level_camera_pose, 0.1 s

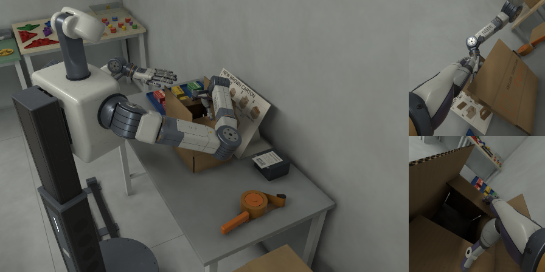R -6 933 1458, -3 100 6, -48 -7 87, 96, tips 16 -37 106, 21 130 107, 4 131 108, -12 131 104, -31 125 84. L -198 847 1488, 57 82 -1, -77 54 34, 29, tips 55 -104 74, 27 -143 97, 4 -153 102, -18 -145 97, -40 -123 85. Base. Camera 1154, 0 59 80, 100 0 0
R499733615497600506452493587096t500500500i500500500m500500500r500500500l500500500 L451712622557582499423554534029t500500500i500500500m500500500r500500500l500500500 B500500500

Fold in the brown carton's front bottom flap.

R499736614499600501452499588096t499501500i500498501m500499501 L452716617568573502430564531030r500501500
